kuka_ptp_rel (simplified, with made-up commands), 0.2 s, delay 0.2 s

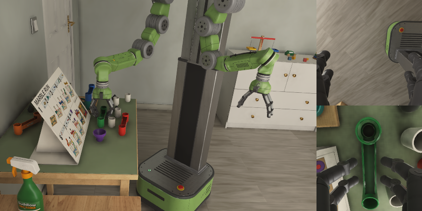R joints -1 9 21 58 146 107 16, 525 -186 40, 0 0 -100, -66 75 0, 38, tips 18 -27 146, 18 27 147, -18 27 146, -18 -27 146. L joints 81 -37 44 105 59 -147 69, 122 446 164, 0 0 -100, 0 -100 0, 126, tips 18 74 147, 18 -74 147, -18 -74 147, -18 74 147. Torso joints 794. Base. Camera 1406 772 688, -75 -52 -41, -60 79 9

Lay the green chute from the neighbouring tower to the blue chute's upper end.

R: PTP_REL {A1 0.02, A2 0.36, A3 -0.43, A4 -0.44, A5 0.32, A6 -0.69, A7 0.30}
L: PTP_REL {A1 -0.05, A2 0.00, A3 0.01, A4 -0.01, A5 -0.01, A6 0.00, A7 0.04}
